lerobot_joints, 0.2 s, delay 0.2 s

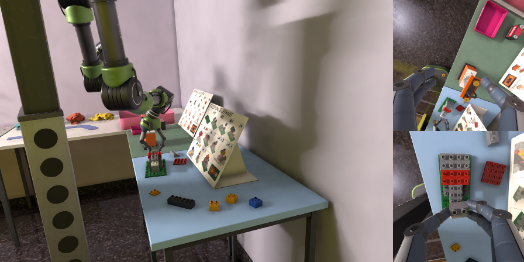R joints -46 1 86 34 -101 64, 293 85 114, 7 4 -100, 96 -29 5, 25, tips 0 -20 145, 12 22 147, -12 22 147. L joints 66 13 113 35 -102 134, 325 613 363, 0 0 -100, 100 8 0, 84, tips 0 51 146, 12 -50 147, -12 -50 147. Torso joints 830. Base. Camera -111 -1032 492, 47 84 -26, 86 -50 -6
{"right_j1.pos": -46.2, "right_j2.pos": 0.6, "right_j3.pos": 86.1, "right_j4.pos": 34.4, "right_j5.pos": -100.7, "right_j6.pos": 64.1, "right_grip.pos": 20, "right_thumb_x.pos": 0.0, "right_thumb_y.pos": -20.2, "right_thumb_z.pos": 144.6, "right_index_x.pos": 11.5, "right_index_y.pos": 22.0, "right_index_z.pos": 146.7, "right_middle_x.pos": -11.5, "right_middle_y.pos": 22.5, "right_middle_z.pos": 146.5, "left_j1.pos": 65.9, "left_j2.pos": 13.3, "left_j3.pos": 112.9, "left_j4.pos": 35.3, "left_j5.pos": -101.6, "left_j6.pos": 133.5, "left_grip.pos": 66, "left_thumb_x.pos": 0.0, "left_thumb_y.pos": 50.8, "left_thumb_z.pos": 145.6, "left_index_x.pos": 11.5, "left_index_y.pos": -50.1, "left_index_z.pos": 146.8, "left_middle_x.pos": -11.5, "left_middle_y.pos": -50.0, "left_middle_z.pos": 146.8, "t1.pos": 830.1, "forward.pos": 0.0, "left.pos": 0.0, "turn_left.pos": 0.0}

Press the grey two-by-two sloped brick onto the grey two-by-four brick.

{"right_j1.pos": -46.4, "right_j2.pos": 2.2, "right_j3.pos": 83.7, "right_j4.pos": 36.1, "right_j5.pos": -100.5, "right_j6.pos": 69.7, "right_grip.pos": 8, "right_thumb_x.pos": 0.0, "right_thumb_y.pos": 2.9, "right_thumb_z.pos": 134.6, "right_index_x.pos": 11.5, "right_index_y.pos": 0.0, "right_index_z.pos": 138.7, "right_middle_x.pos": -11.5, "right_middle_y.pos": 1.6, "right_middle_z.pos": 138.6, "left_j1.pos": 65.9, "left_j2.pos": 13.3, "left_j3.pos": 113.0, "left_j4.pos": 35.3, "left_j5.pos": -101.7, "left_j6.pos": 133.5, "left_grip.pos": 67, "left_thumb_x.pos": 0.0, "left_thumb_y.pos": 50.8, "left_thumb_z.pos": 145.3, "left_index_x.pos": 11.5, "left_index_y.pos": -49.8, "left_index_z.pos": 146.7, "left_middle_x.pos": -11.5, "left_middle_y.pos": -49.8, "left_middle_z.pos": 146.7, "t1.pos": 830.1, "forward.pos": 0.0, "left.pos": 0.0, "turn_left.pos": 0.0}
